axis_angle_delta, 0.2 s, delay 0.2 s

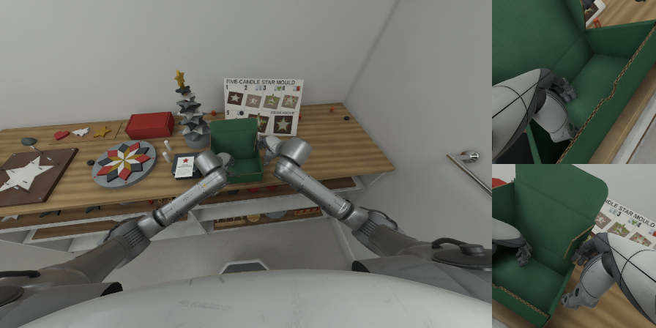R 592 -114 122, 16 25 -96, 97 14 19, 68, tips 12 8 134, 25 92 136, 6 93 135, -11 94 132. L 586 49 18, 1 0 -100, -93 37 -1, 60, tips 13 -14 134, 24 -89 135, 7 -92 135, -11 -94 131. Base. Head -4 53. Camera 126 -7 693, 59 -4 -80, -8 -100 0

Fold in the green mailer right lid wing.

right position: 1.7 3.7 -1.0; rotation: 0.16 -0.91 -0.38 14.0; gripper: 6.9; thumb: 0.0 0.0 0.0; index: 0.1 0.1 0.0; middle: 0.0 0.0 0.0
left position: -0.2 0.2 -1.0; rotation: 0.46 0.87 0.15 0.3; gripper: 6.6; thumb: -0.1 0.4 0.0; index: 0.1 -0.4 0.0; middle: 0.0 -0.1 0.0; ring: 0.0 0.0 0.0
base: 0.0 0.0 0.0
head: 0.1 0.0
